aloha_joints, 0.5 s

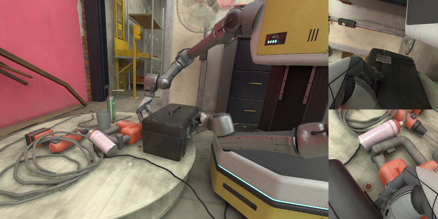R joints -5 68 -31 111 48 -56 74, 412 -461 276, -28 41 -87, 74 -48 -47, 0, tips 19 53 130, 26 63 136, 6 60 135, -11 61 131. L joints 32 5 -92 73 -49 18 32, 252 -295 270, 19 -71 -67, 76 55 -36, 79, tips 8 17 130, 24 -110 136, 6 -47 81, -11 -43 71. Torso joints 310. Camera 808 226 579, -56 -79 -27, -82 57 4
[0.556, 0.085, -1.613, 1.276, -0.854, 0.315, 0.554, 0.76, 0.008, 0.017, 0.130, 0.024, -0.110, 0.136, 0.006, -0.047, 0.081, -0.011, -0.043, 0.071, -0.079, 1.189, -0.549, 1.933, 0.839, -0.970, 1.292, 0.00, 0.019, 0.053, 0.130, 0.026, 0.063, 0.136, 0.006, 0.060, 0.135, -0.011, 0.061, 0.131, 0.310]

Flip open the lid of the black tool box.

[0.510, 0.066, -1.538, 1.217, -0.795, 0.451, 0.469, 0.60, 0.010, -0.002, 0.136, 0.010, -0.114, 0.133, 0.007, -0.047, 0.081, -0.011, -0.043, 0.071, -0.088, 1.179, -0.557, 1.943, 0.821, -0.972, 1.303, 0.30, 0.012, 0.012, 0.137, 0.025, 0.060, 0.136, 0.006, 0.060, 0.135, -0.011, 0.062, 0.131, 0.310]
